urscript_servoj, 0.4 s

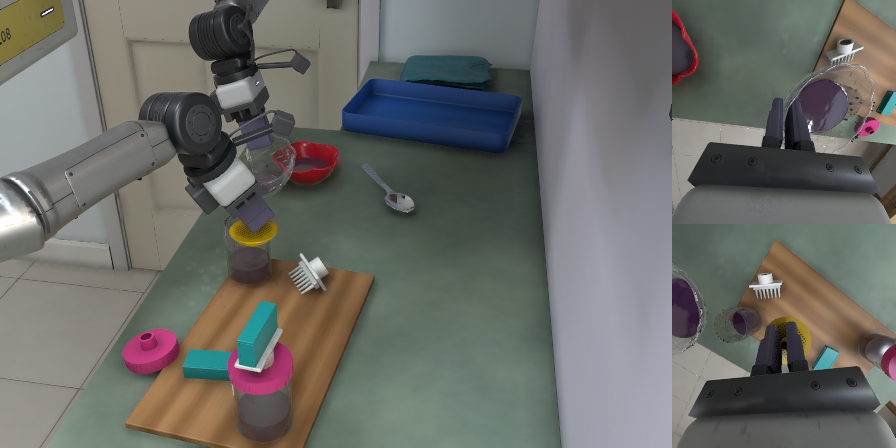R joints 54 54 -68 123 -125 67 27, 480 -184 178, 38 31 -87, 64 -77 0, 10. L joints 91 26 -111 124 59 -71 -68, 422 46 176, 31 -9 -95, 8 -99 11, 7. Torso joints 393. Base. Camera 745 -1005 690, -16 84 -53, 98 18 -1
servoj([0.9464, 0.9344, -1.1947, 2.1418, -2.1786, 1.1748, 0.4699]) # right
rq_move(227) # right
servoj([1.5877, 0.4471, -1.9457, 2.1627, 1.0260, -1.2467, -1.1943]) # left
rq_move(236) # left
set_torso([0.393])
set_base([0.000, 0.000, 0.0000])

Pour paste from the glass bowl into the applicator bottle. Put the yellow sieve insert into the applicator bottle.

servoj([0.9340, 0.8551, -1.2457, 2.2372, -2.2965, 1.2549, 0.6289]) # right
rq_move(255) # right
servoj([1.5365, 0.6782, -2.0533, 2.2527, 0.8525, -1.0099, -1.3934]) # left
rq_move(254) # left
set_torso([0.391])
set_base([0.000, 0.000, 0.0001])
